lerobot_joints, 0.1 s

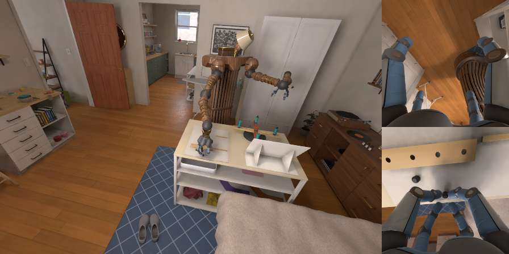R joints 48 77 -102 30 93 -74 -23, 749 -689 850, 0 0 -100, 99 11 0, 31, tips 0 -25 179, 24 0 178, 1 25 178, -25 0 178. L joints 6 86 86 126 -90 -95 30, 251 663 1080, 0 0 -100, 95 -31 0, 195, tips 0 110 179, 110 0 179, 0 -110 179, -110 0 179. Torso joints 364. Base. Camera 1699 -1247 1790, -78 34 -53, 37 93 6
{"right_j1.pos": 47.8, "right_j2.pos": 77.2, "right_j3.pos": -101.7, "right_j4.pos": 30.4, "right_j5.pos": 93.2, "right_j6.pos": -73.9, "right_j7.pos": -22.5, "right_grip.pos": 16, "right_thumb_x.pos": 0.0, "right_thumb_y.pos": -25.1, "right_thumb_z.pos": 178.5, "right_index_x.pos": 24.4, "right_index_y.pos": -0.3, "right_index_z.pos": 178.4, "right_middle_x.pos": 0.6, "right_middle_y.pos": 25.3, "right_middle_z.pos": 178.4, "right_ring_x.pos": -24.8, "right_ring_y.pos": -0.3, "right_ring_z.pos": 178.3, "left_j1.pos": 6.2, "left_j2.pos": 86.1, "left_j3.pos": 85.9, "left_j4.pos": 126.0, "left_j5.pos": -90.0, "left_j6.pos": -94.9, "left_j7.pos": 30.0, "left_grip.pos": 100, "left_thumb_x.pos": 0.0, "left_thumb_y.pos": 109.7, "left_thumb_z.pos": 178.8, "left_index_x.pos": 109.8, "left_index_y.pos": 0.0, "left_index_z.pos": 178.8, "left_middle_x.pos": 0.0, "left_middle_y.pos": -109.8, "left_middle_z.pos": 178.8, "left_ring_x.pos": -109.8, "left_ring_y.pos": 0.0, "left_ring_z.pos": 178.8, "t1.pos": 363.6, "forward.pos": 0.0, "left.pos": 0.0, "turn_left.pos": 0.0}

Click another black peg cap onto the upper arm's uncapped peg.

{"right_j1.pos": 47.0, "right_j2.pos": 76.0, "right_j3.pos": -101.4, "right_j4.pos": 28.7, "right_j5.pos": 92.7, "right_j6.pos": -73.1, "right_j7.pos": -23.3, "right_grip.pos": 16, "right_thumb_x.pos": 0.0, "right_thumb_y.pos": -24.6, "right_thumb_z.pos": 178.7, "right_index_x.pos": 24.6, "right_index_y.pos": -0.3, "right_index_z.pos": 178.0, "right_middle_x.pos": 0.6, "right_middle_y.pos": 25.7, "right_middle_z.pos": 178.6, "right_ring_x.pos": -24.8, "right_ring_y.pos": -0.3, "right_ring_z.pos": 178.3, "left_j1.pos": 6.2, "left_j2.pos": 86.1, "left_j3.pos": 85.9, "left_j4.pos": 126.0, "left_j5.pos": -90.0, "left_j6.pos": -94.9, "left_j7.pos": 30.0, "left_grip.pos": 100, "left_thumb_x.pos": 0.0, "left_thumb_y.pos": 109.7, "left_thumb_z.pos": 178.8, "left_index_x.pos": 109.8, "left_index_y.pos": 0.0, "left_index_z.pos": 178.8, "left_middle_x.pos": 0.0, "left_middle_y.pos": -109.8, "left_middle_z.pos": 178.8, "left_ring_x.pos": -109.8, "left_ring_y.pos": 0.0, "left_ring_z.pos": 178.8, "t1.pos": 363.6, "forward.pos": 0.0, "left.pos": 0.0, "turn_left.pos": 0.0}
